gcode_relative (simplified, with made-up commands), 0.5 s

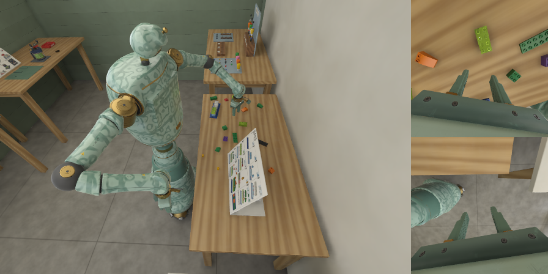R 282 -432 223, 0 -1 -100, 48 -88 1, 50. L 414 433 92, 0 -2 -100, -40 -92 1, 49. Base. Camera 585 -711 1087, -24 62 -74, 95 32 -3

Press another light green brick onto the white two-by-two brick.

T2 G91 G1 X62.3 Y-20.7 Z-40.9 A-0.3 B0.2 C26.5 S48.6
